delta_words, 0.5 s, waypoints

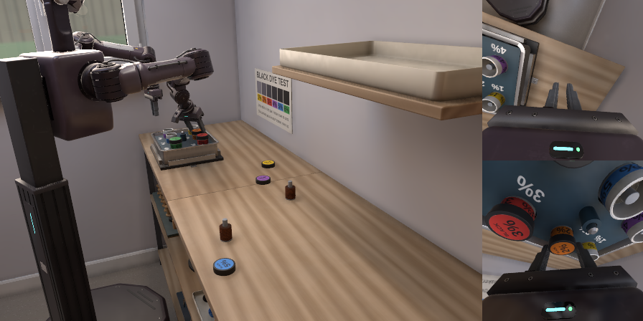R -224 479 1796, 22 86 46, -90 0 44, 52. L -447 439 1996, 1 100 0, -55 0 84, 15. Base. Camera 587, -2 33 94, 100 6 0

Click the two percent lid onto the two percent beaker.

R right 1 up 9 tipnear 1 close 10 L right 1 down 2 away 2 tipaway 0 B500500500
